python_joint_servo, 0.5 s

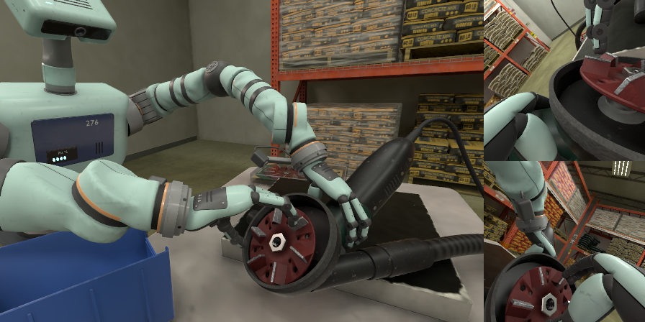R joints 100 54 -86 87 13 -12 108, 706 -17 878, 31 57 -76, 74 36 57, 67, tips 13 -1 104, 18 79 105, 3 79 105. L joints 123 36 -122 56 123 -32 34, 772 90 838, 8 -4 -100, -95 30 -9, 55, tips 0 -6 103, 20 -73 105, 4 -75 105. Torso joints 111. Camera 857 -287 1066, -54 79 -27, 83 56 -3
right.servo_j([1.745, 0.939, -1.504, 1.522, 0.222, -0.201, 1.880])
right.gripper.move(0.067)
right.move_thumb(0.013, -0.001, 0.104)
right.move_index(0.018, 0.079, 0.105)
right.move_middle(0.003, 0.079, 0.105)
left.servo_j([2.138, 0.625, -2.137, 0.971, 2.145, -0.552, 0.591])
left.gripper.move(0.055)
left.move_thumb(0.000, -0.006, 0.103)
left.move_index(0.020, -0.073, 0.105)
left.move_middle(0.004, -0.075, 0.105)
torso.move(0.111)

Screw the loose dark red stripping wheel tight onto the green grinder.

right.servo_j([1.729, 0.893, -1.494, 1.468, 0.211, -0.191, 1.869])
right.gripper.move(0.068)
right.move_middle(0.003, 0.080, 0.105)
left.servo_j([2.133, 0.630, -2.144, 0.977, 2.138, -0.529, 0.604])
left.gripper.move(0.041)
left.move_thumb(0.014, -0.052, 0.090)
left.move_index(0.017, -0.044, 0.100)
left.move_middle(0.004, -0.058, 0.102)
